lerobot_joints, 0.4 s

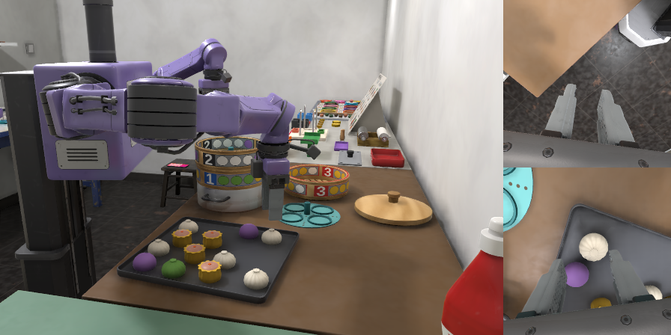R joints 98 50 77 115 -58 -98 -97, 448 -163 968, -1 0 -100, 19 -98 -1, 53. L joints 115 114 91 137 41 148 -102, 277 418 1092, 0 0 -100, -92 -40 0, 29. Torso joints 785. Base. Camera 396 -1025 1303, 1 96 -27, 100 -1 0
{"right_j1.pos": 98.1, "right_j2.pos": 49.9, "right_j3.pos": 77.2, "right_j4.pos": 114.8, "right_j5.pos": -57.6, "right_j6.pos": -98.2, "right_j7.pos": -97.0, "right_grip.pos": 57, "left_j1.pos": 114.5, "left_j2.pos": 113.9, "left_j3.pos": 91.0, "left_j4.pos": 137.0, "left_j5.pos": 40.6, "left_j6.pos": 148.4, "left_j7.pos": -101.8, "left_grip.pos": 31, "t1.pos": 784.9, "forward.pos": 0.0, "left.pos": 0.0, "turn_left.pos": 0.0}

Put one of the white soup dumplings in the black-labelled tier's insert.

{"right_j1.pos": 96.4, "right_j2.pos": 50.6, "right_j3.pos": 76.5, "right_j4.pos": 114.2, "right_j5.pos": -60.4, "right_j6.pos": -96.3, "right_j7.pos": -98.7, "right_grip.pos": 57, "left_j1.pos": 114.4, "left_j2.pos": 113.7, "left_j3.pos": 91.4, "left_j4.pos": 136.9, "left_j5.pos": 40.5, "left_j6.pos": 148.7, "left_j7.pos": -102.0, "left_grip.pos": 31, "t1.pos": 783.7, "forward.pos": 0.0, "left.pos": 0.0, "turn_left.pos": 0.0}
